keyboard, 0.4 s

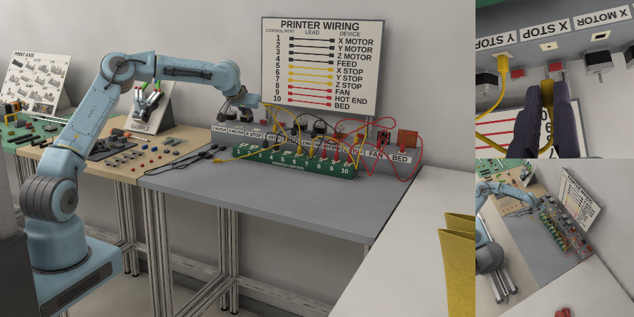R 21 414 1598, 33 76 56, -86 1 51, 12. Base. Camera 1419, 0 34 94, 100 1 0

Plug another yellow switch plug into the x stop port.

> d26 f14 w43 x12
